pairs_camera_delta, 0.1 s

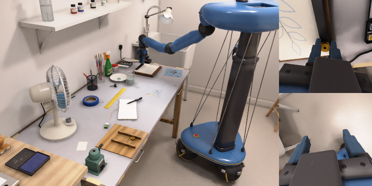R 939 -348 2319, 8 59 81, 82 42 -38, 80. L 23 -290 2271, -2 88 48, -73 -35 59, 23. Base. Camera 1660, 2 -87 -48

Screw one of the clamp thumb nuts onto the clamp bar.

R: position x=+0 y=+0 z=+0 | L: position x=-1 y=-1 z=+2 rotation rx=-0.6 ry=+25.4 rz=+14.0 grip=-23 | base forward=+0 left=+0 turn_left=+0.0
